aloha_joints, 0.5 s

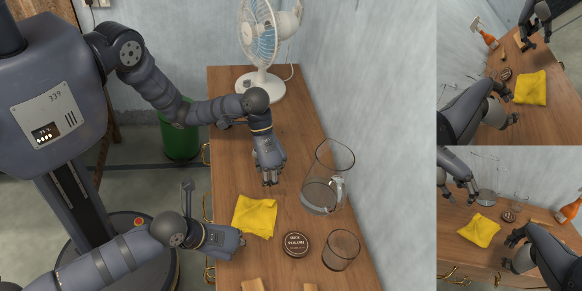R joints 62 12 -84 89 -132 49 -124, 489 155 81, -21 31 -93, 83 55 0, 25, tips 15 27 124, 24 66 125, 6 66 126, -10 40 66, -22 39 59. L joints 4 25 21 117 -137 96 152, 448 365 102, -2 7 -100, -90 44 5, 30, tips 15 -25 124, 24 -70 126, 6 -69 125, -10 -40 66, -21 -39 60. Torso joints 742. Camera 744 -152 859, -45 50 -74, 74 67 0
[0.078, 0.436, 0.362, 2.045, -2.390, 1.684, 2.654, 0.31, 0.015, -0.025, 0.124, 0.024, -0.070, 0.126, 0.006, -0.069, 0.125, -0.010, -0.040, 0.066, -0.021, -0.039, 0.060, 1.084, 0.201, -1.472, 1.555, -2.297, 0.859, -2.170, 0.26, 0.015, 0.027, 0.124, 0.024, 0.066, 0.125, 0.006, 0.066, 0.126, -0.010, 0.040, 0.066, -0.022, 0.039, 0.059, 0.742]

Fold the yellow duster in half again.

[0.074, 0.387, 0.316, 1.986, -2.389, 1.596, 2.597, 0.50, 0.015, -0.016, 0.124, 0.024, -0.079, 0.126, 0.006, -0.079, 0.125, -0.010, -0.041, 0.066, -0.021, -0.039, 0.060, 1.085, 0.201, -1.471, 1.553, -2.291, 0.857, -2.174, 0.25, 0.015, 0.027, 0.124, 0.023, 0.067, 0.125, 0.006, 0.066, 0.126, -0.010, 0.040, 0.067, -0.021, 0.039, 0.059, 0.742]
